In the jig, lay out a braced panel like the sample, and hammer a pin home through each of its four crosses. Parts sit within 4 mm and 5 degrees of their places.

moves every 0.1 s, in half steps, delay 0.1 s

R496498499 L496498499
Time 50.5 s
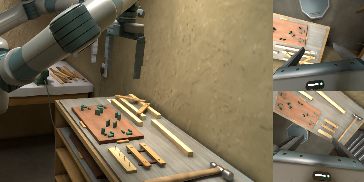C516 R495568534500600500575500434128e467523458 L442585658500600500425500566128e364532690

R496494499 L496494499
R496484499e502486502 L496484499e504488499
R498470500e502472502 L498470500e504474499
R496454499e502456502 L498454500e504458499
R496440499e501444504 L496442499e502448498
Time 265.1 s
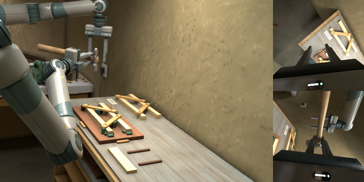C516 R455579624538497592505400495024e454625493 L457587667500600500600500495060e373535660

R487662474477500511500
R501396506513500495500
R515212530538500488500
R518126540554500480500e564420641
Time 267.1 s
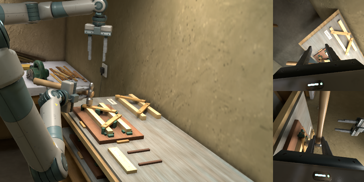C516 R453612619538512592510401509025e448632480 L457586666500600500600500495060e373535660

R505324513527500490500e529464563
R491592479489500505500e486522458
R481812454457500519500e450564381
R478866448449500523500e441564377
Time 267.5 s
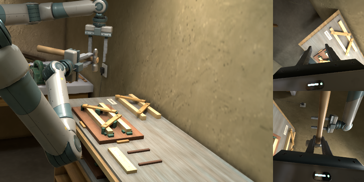C516 R455579624538495592504400493024e453625492 L457587667500600500600500495060e373535660

R488662472477500511500e475526445
R501396506515500493500e520482534
R515212530536500487500e552444606
R518126540554500480500e562422640
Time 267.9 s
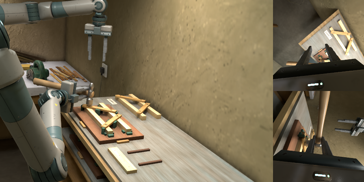C516 R453613619538511592509401508025e447632480 L457586666500600500600500495060e373535660

R505324513527500490500
R489592477489500505500
R481812454458500517500
R478866448450500521500e441562377
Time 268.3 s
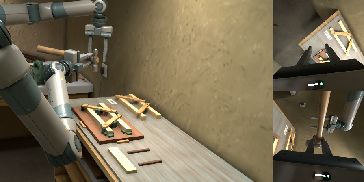C516 R455580624538495592504400493024e453626492 L457587667500600500600500495060e373535660

R487662474477500511500
R503396507513500495500
R515214530536500487500
R518128540554500480500e564422641
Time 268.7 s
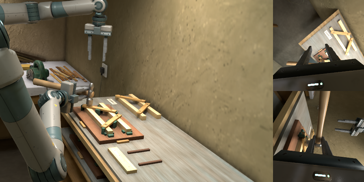C516 R453613619538511592509401508025e447632479 L457586666500600500600500495060e373535660

R506324512527500490500
R489590477489500505500
R481810454457500519500
R478866448450500521500e439562378
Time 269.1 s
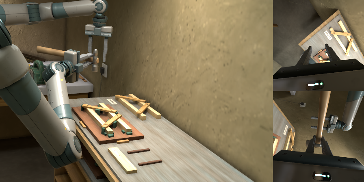C516 R455580624538495592503400493024e453626492 L457587667500600500600500495060e373535660

R487662474477500511500
R500420503511500495500
R506354512515500496500
R505358513518500496500
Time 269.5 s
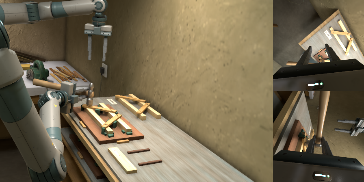C516 R453613619538510592509401508025e447632479 L457586666500600500600500495060e373535660

R502430501
hold
hold
hold
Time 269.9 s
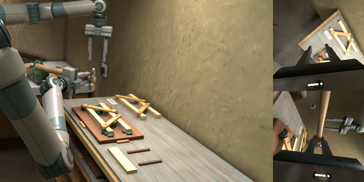C516 R454597621538503592507400501024e449630485 L457587667500600500600500495060e373535660

hold
hold
hold
hold
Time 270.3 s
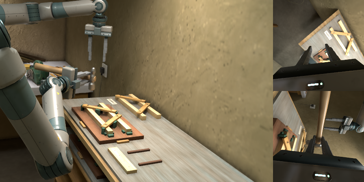C516 R453596621538503592507400500024e449630485 L457587667500600500600500495060e373535660

R505354513521500491500e530466558
R508260523535500486500e545440599
R502376511517500493500
R489614485483500507500
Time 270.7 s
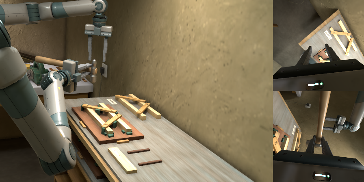C516 R454581623538494592503400493024e452626491 L457587666500600500600500495060e373535660

R483822458454500519500
R480868449448500522500e443562376
R487662471476500510500e480524446
R502396504513500495500e522480535
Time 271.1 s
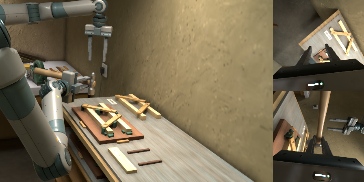C516 R453610620538510592509401507024e447632481 L457587667500600500600500495060e373535660

R515214528538500488500e554446607
R518128540554500480500e562424640 Le503496500
R505324513527500490500e528466564
R490590480489500505500e482522460
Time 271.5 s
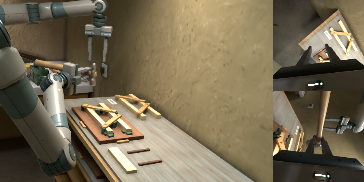C516 R454584624538497592504400495024e453626491 L457587667500600500600500495060e373535660

R481810454457500519500e446564383
R478866448450500521500e441562377
R488662472477500511500
R501396506513500495500
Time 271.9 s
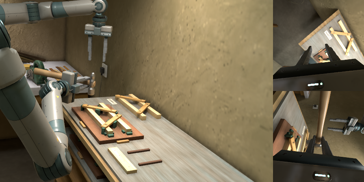C516 R453610620538510592509401507024e448632481 L457587666500600500600500495060e373534660

R516214529538502488500
R518128540554500480500e562424640
R505324513527500490500
R490588480489500505500
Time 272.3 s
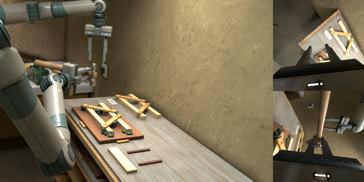C516 R454584624539497592504400495024e452627490 L457587667500600500600500495060e373534660

R481810454457500519500e448562384
R478864448449500520500e444560379
R488662472476500510500
R503396507513500495500
